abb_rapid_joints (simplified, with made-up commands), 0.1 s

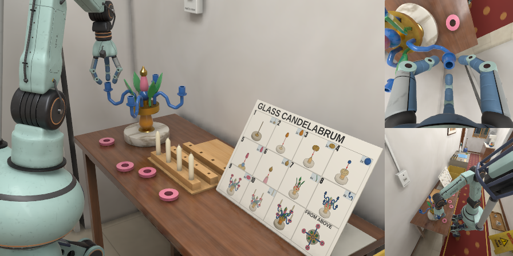R joints -33 0 110 -7 61 -77, 327 200 232, 0 -1 -100, -38 93 -1, 44, tips 0 -30 147, 26 15 147, -26 15 147. Torso joints 175. Base. Camera -538 -1146 669, 65 66 -38, 71 -70 -1
MoveAbsJ [-32.6,0.2,110.4,-7.1,60.7,-76.6], v10, fine, tool0;
g_MoveTo 44.2;
Set_thumb [0.0,-30.1,146.5];
Set_index [26.2,14.9,147.0];
Set_middle [-25.8,15.1,146.8];
Set_torso [175.3];
Set_base [0.0,0.0,0.0];

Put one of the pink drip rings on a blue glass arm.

MoveAbsJ [-32.6,-3.3,109.4,-6.8,65.3,-76.7], v200, fine, tool0;
g_MoveTo 44.0;
Set_thumb [0.0,-30.1,146.6];
Set_index [26.2,14.8,147.0];
Set_middle [-25.8,15.0,146.8];
Set_base [-0.2,-0.1,0.0];
